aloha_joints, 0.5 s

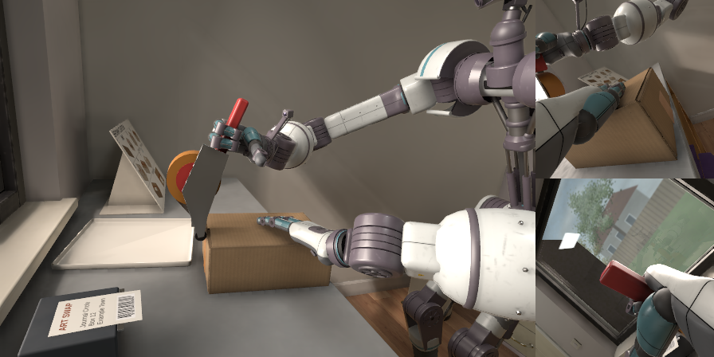R joints 79 37 -69 98 130 17 12, 837 62 1092, 24 97 2, 95 -24 20, 31, tips -2 -2 150, 30 47 85, 8 51 82. L joints 68 49 -64 97 110 -33 -58, 693 78 816, 14 -41 -90, -29 85 -44, 33, tips 67 -130 92, 38 -177 119, 6 -190 126. Torso joints 467. Base. Camera 972 653 1177, -32 -91 -25, -95 32 7
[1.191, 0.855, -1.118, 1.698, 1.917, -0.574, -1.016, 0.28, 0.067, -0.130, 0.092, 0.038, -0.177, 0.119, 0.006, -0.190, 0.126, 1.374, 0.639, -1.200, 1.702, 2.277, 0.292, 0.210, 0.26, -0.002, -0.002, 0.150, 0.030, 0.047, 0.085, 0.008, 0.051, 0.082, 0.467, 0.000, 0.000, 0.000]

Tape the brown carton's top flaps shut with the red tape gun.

[1.221, 0.854, -1.158, 1.693, 1.862, -0.578, -0.956, 0.16, 0.067, -0.129, 0.093, 0.037, -0.172, 0.124, 0.006, -0.181, 0.135, 1.170, 0.595, -1.016, 1.756, 1.796, 0.270, 0.365, 0.27, -0.002, -0.002, 0.150, 0.031, 0.052, 0.085, 0.008, 0.049, 0.076, 0.467, 0.000, 0.000, 0.000]
